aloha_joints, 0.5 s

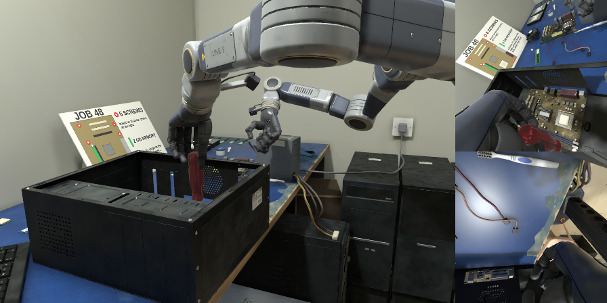R joints 73 59 -61 69 96 -105 132, 480 -353 172, 50 83 -24, -52 6 -85, 8, tips 18 31 106, 18 63 108, 7 44 74, -10 40 66, -21 39 59. L joints 30 97 -97 83 100 -46 -6, 549 22 212, 1 0 -100, -54 84 0, 22, tips 16 -30 124, 22 -66 125, 4 -68 125, -12 -59 120, -28 -65 109. Torso joints 659. Base. Camera 341 743 411, 19 -95 -24, -98 -19 -2
[0.520, 1.684, -1.696, 1.452, 1.750, -0.811, -0.109, 0.23, 0.016, -0.030, 0.124, 0.022, -0.066, 0.125, 0.004, -0.068, 0.125, -0.012, -0.059, 0.120, -0.028, -0.065, 0.109, 1.269, 1.026, -1.066, 1.197, 1.677, -1.826, 2.304, 0.08, 0.018, 0.031, 0.106, 0.018, 0.063, 0.108, 0.007, 0.044, 0.074, -0.010, 0.040, 0.066, -0.021, 0.039, 0.059, 0.659, 0.000, 0.000, 0.000]

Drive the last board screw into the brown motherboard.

[0.371, 1.908, -1.928, 1.612, 1.276, -0.841, 1.132, 0.07, 0.020, -0.067, 0.106, 0.020, -0.047, 0.118, 0.005, -0.049, 0.116, -0.012, -0.058, 0.120, -0.028, -0.066, 0.109, 1.268, 1.021, -1.070, 1.193, 1.672, -1.821, 2.296, 0.09, 0.018, 0.031, 0.106, 0.018, 0.063, 0.108, 0.007, 0.044, 0.074, -0.010, 0.040, 0.066, -0.021, 0.039, 0.059, 0.662, 0.000, 0.000, 0.000]
